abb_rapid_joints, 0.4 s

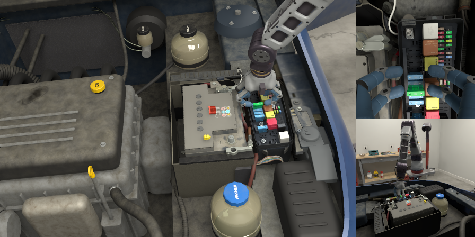R joints 37 42 106 -19 27 160, 725 -379 -10, 1 -18 -98, -100 2 -1, 38, tips 18 -27 131, 18 27 131, -18 27 131, -18 -27 130. Torso joints 388. Camera 923 535 889, 5 -70 -72, -99 4 -11
MoveAbsJ [37.5,41.7,106.2,-18.7,26.5,160.2], vmax, fine, tool0;
g_MoveTo 37.7;
Set_thumb [18.4,-26.8,130.5];
Set_index [18.4,26.9,131.0];
Set_middle [-18.4,27.0,130.6];
Set_ring [-18.4,-27.0,130.4];
Set_torso [388.1];

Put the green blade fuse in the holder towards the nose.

MoveAbsJ [37.2,37.4,109.7,-21.9,23.2,157.9], vmax, fine, tool0;
g_MoveTo 37.8;
Set_thumb [18.4,-26.7,130.5];
Set_index [18.4,26.5,130.9];
Set_middle [-18.4,26.8,130.9];
Set_ring [-18.4,-27.7,130.3];
